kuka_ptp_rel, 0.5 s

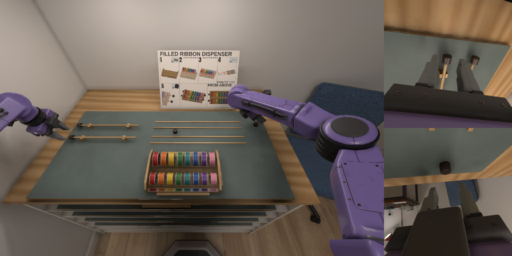R joints 96 25 66 64 -80 -112 -27, 660 -322 74, 18 -68 -71, 97 26 0, 42. L joints 85 76 94 75 -65 -87 -66, 556 560 78, 26 0 -96, 96 0 26, 37. Torso joints 699. Base. Camera 129 0 593, 66 0 -75, 0 -100 0

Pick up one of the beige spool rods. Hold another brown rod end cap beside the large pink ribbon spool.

R: PTP_REL {A1 -2.96, A2 -1.31, A3 -1.35, A4 -2.40, A5 -2.59, A6 4.08, A7 -0.68}
L: PTP_REL {A1 -5.28, A2 -2.21, A3 1.90, A4 -2.92, A5 -2.01, A6 4.51, A7 -2.54}
